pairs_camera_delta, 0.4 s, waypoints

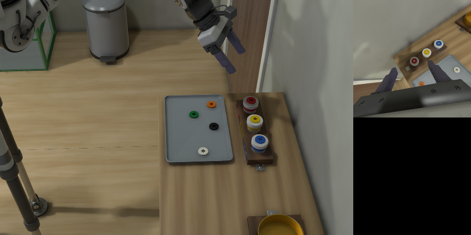R 159 -158 1252, 59 70 40, -37 67 -64, 80. Base. Camera 975, 0 -70 -72

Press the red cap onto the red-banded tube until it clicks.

position x=-9 y=-10 z=-5 rotation rx=+0.1 ry=-0.6 rz=+0.7 | base forward=+0 left=+0 turn_left=+0.0
